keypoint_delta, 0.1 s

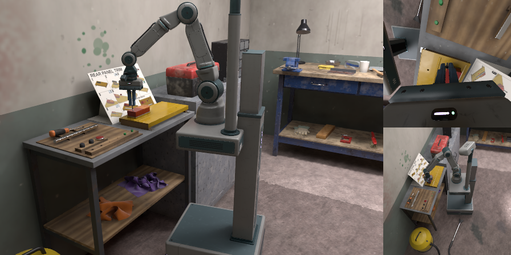R -303 447 1661, 0 100 -1, -99 1 12, 8. Base. Camera 1433, 0 33 94, 100 0 0

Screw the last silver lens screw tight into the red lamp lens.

R513500550494500508510500494 B500500500
